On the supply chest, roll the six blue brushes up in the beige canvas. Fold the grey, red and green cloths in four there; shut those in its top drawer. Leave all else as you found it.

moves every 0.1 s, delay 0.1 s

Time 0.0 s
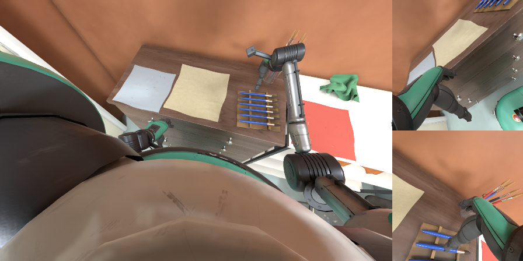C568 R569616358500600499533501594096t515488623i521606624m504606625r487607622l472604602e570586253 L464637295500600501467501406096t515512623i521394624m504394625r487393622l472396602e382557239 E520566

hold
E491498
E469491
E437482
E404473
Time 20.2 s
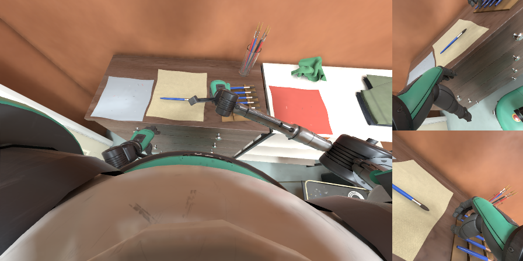C568 R520623337500597522500478597018t515531625i524563626m506563625r490540566l478539560e595577259 L452637287500600501486501401096t515512623i521394624m504394625r487393622l472396602e383557217 E509566

R541500490500497499500e533479479
R539501490500498500500
R537503491500498500500
R533508492
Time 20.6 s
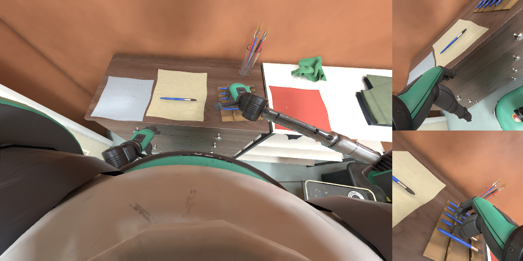C568 R538623333499598522495478597018t515531625i524563626m506563625r490540566l478539560e609568249 L452637287500600501486501401096t515512623i521394624m504394625r487393622l472396602e383557216 E509566

R528512493
R522513494
R516511496
R508506498
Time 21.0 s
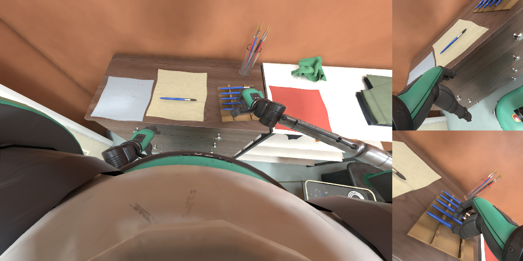C568 R550627330499598522494478597018t515531625i524563626m506563625r490540566l478539560e615563242 L452637287500600501486501401096t515512623i521394624m504394625r487393622l472396602e383557217 E509566

hold
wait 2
R500501500
R500503500
R500505500
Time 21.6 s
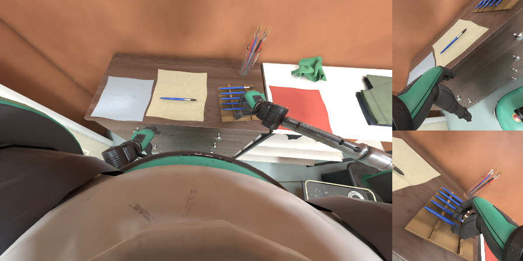C568 R552629330499598522494478597018t515531625i524563626m506563625r490540566l478539560e616563241 L452637287500600501486501401096t515512623i521394624m504394625r487393622l472396602e383557217 E509566

R500506500499500501500
R500506500
R499505501
R500505501
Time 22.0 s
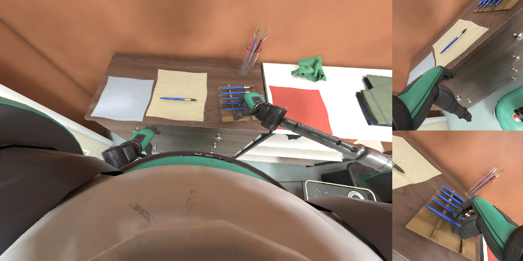C568 R552632330498598521495479598018t515531625i524563626m506563625r490540566l478539560e616563241 L452637287500600501486501401096t515512623i521394624m504394625r487393622l472396602e383557216 E509566

R500505500
R500505500
R500505500
R500503500
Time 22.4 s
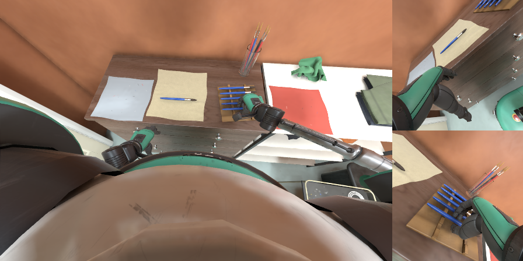C568 R552634330498598521495479598018t515531625i524563626m506563625r490540566l478539560e615565241 L452637287500600501486501401096t515512623i521394624m504394625r487393622l472396602e383557216 E509566

hold
R500501500
Rt500499500
Rt500501500i500498500m500499500
Rt500505500i500494500m500495500
Rm500495500
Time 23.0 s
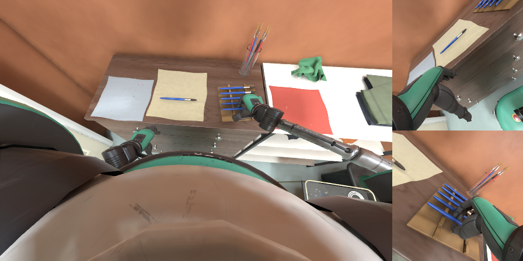C568 R552635330498598521495479598017t515531624i524563626m506563625r490540566l478539560e615565241 L452637287500600501486501401096t515512623i521394624m504394625r487393622l472396602e383557217 E509566

Rt500505500i500494500m500495500
Rt500502500i499498500m500499500
R500501500500499500500t501506498i499496498m500497498l500500499
Rt502512496i498494497m499495497r500500497l501500497
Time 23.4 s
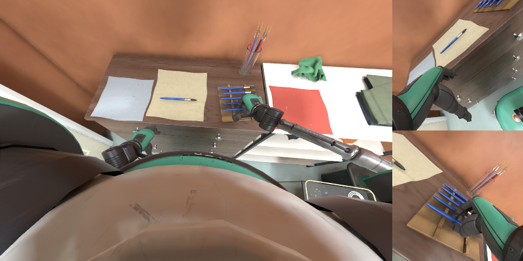C568 R552635330498598521495479598009t515535625i524558626m507559626r490540566l478539560e615565241 L452637287500600501486501401096t515512623i521394624m504394625r487393622l472396602e383557216 E509566

Rt502515495i499492497m499493497
Rr500500497l501501497
Rr500500497l501501497
hold
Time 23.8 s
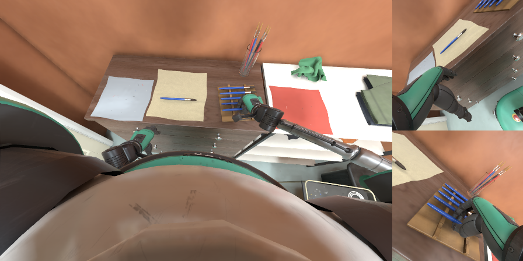C568 R552635330498598521494479598007t515536624i524558625m506558625r490540563l479539557e615565241 L452637287500600501486501401096t515512623i521394624m504394625r487393622l472396602e383557217 E509566

Ri498492497r500500497l500500498
hold
Rr500501497l500500498
hold
R500499500
R500492500r499501499l500501499
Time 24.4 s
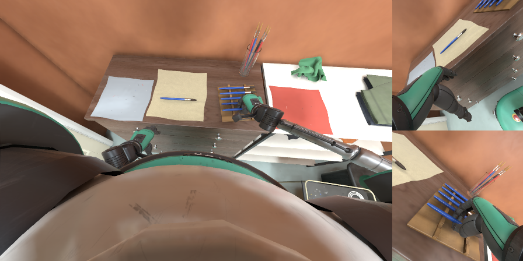C568 R552635330498598521494479598007t515536624i524558625m506558625r490541558l479540553e615565241 L452637287500600501486501401096t515512623i521394624m504394625r487393622l472396602e383557217 E509566

R500483500e505491502
R492478501e503493505
R481479501t501514495r500501499l500501499e497501509
R468483503e488511515
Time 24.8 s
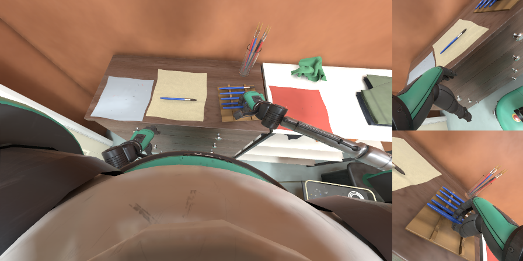C568 R551629330498598521494479598007t515536624i524558625m506558625r490541557l478541552e616563242 L452637287500600501486501401096t515512623i521394624m504394625r487393622l472396602e383557217 E509566

R456488504500501500500e479520522
R453493506500502500500e472524525
R455498507500503500500e468524524
R456500509501504500500e465522524
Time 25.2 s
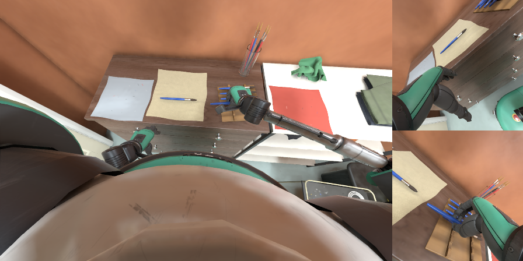C568 R534624331498598521495479598006t514536624i524557625m506558625r490542556l478542551e608570250 L452637287500600501486501401096t515512623i521394624m504394625r487393622l472396602e383557216 E509566

R456500510501504500500
R456500510500504500500
R456500510500504500500
R456501510500504500500e457510520
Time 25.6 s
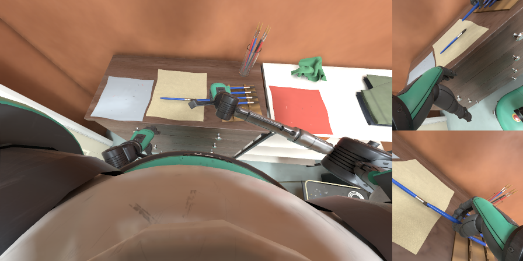C568 R515624335500598521501479598006t514536624i524557625m506558625r490542556l478542551e591579260 L452637287500600501486501401096t515512623i521394624m504394625r487393622l472396602e383557217 E509566

R457501510501504499500e457507519
R457501510501504500500e456505516
R458502508500503500500e456503514
R458503508500503500500e456500511
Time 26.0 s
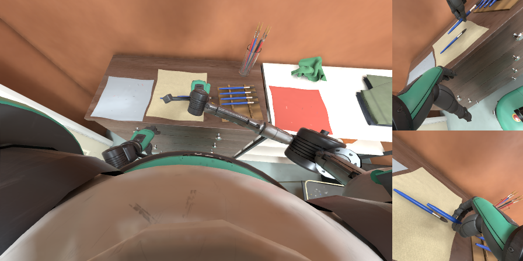C568 R496625340502598522507478597006t514536624i524557625m506558625r490542556l478542551e572583268 L452637287500600501486501401096t515512623i521394624m504394625r487393622l472396602e383557216 E509566

R457507507e456499508
R462512506e462497506
R471517504e473493509
R484518502e485490510
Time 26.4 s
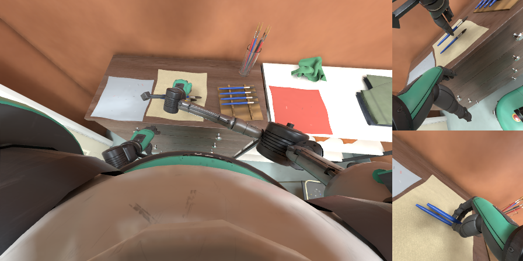C568 R478628343503598521510479597006t514536624i524557625m506558625r490542556l478542551e553582272 L452637287500600501486501401096t515512623i521394624m504394625r487393622l472396602e383557216 E509566

R495516501e495491508
R500510501e500495505
R501505500e501499502
hold
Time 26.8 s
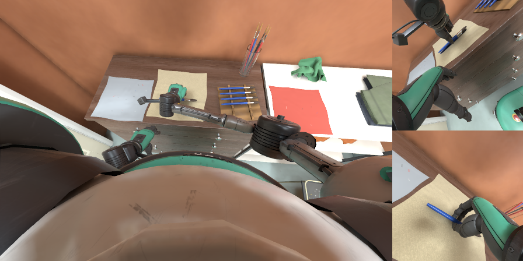C568 R474635343502598522510478597006t514536624i524557625m506558625r490542556l478542551e549579275 L452637287500600501486501401096t515512623i521394624m504394625r487393622l472396602e383557216 E509566

hold
Rt502513496i499494498r500501499
Rt501506498i499497499m500497499r500501500
Rt500499500i500501500m500501500r500499500
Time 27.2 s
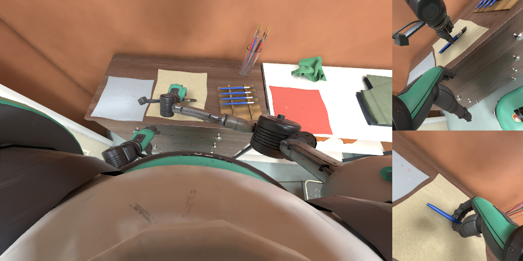C568 R474635343502598522510478597007t514536624i524558625m506558625r490543556l478542551e549579276 L452637287500600501486501401096t515512623i521394624m504394625r487393622l472396602e383557216 E509566

Rt500499500r500499500
Rt500499500i500502500m500502500
Rt500498500i500502500m500502500
Rt500496500i500504500m500504500
